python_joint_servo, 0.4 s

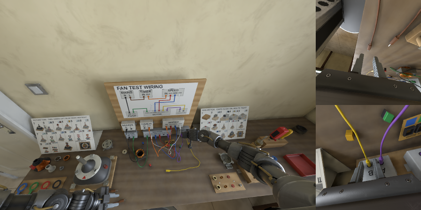R joints 36 31 -63 69 -21 -39 80, 624 -285 64, 55 0 -83, 0 100 0, 28. L joints 38 57 -113 111 -3 -16 28, 235 223 64, 8 -57 -82, 99 14 0, 28. Torso joints 921. Base. Camera 133 -6 864, 74 -6 -67, -7 -100 0
right.servo_j([0.634, 0.547, -1.106, 1.206, -0.366, -0.688, 1.403])
right.gripper.move(0.028)
left.servo_j([0.658, 0.987, -1.974, 1.934, -0.055, -0.272, 0.487])
left.gripper.move(0.028)
torso.move(0.921)
base.move(0.000, 0.000, 0.000)

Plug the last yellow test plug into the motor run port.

right.servo_j([0.625, 0.566, -1.099, 1.252, -0.377, -0.713, 1.416])
left.servo_j([0.658, 0.987, -1.974, 1.935, -0.055, -0.273, 0.487])
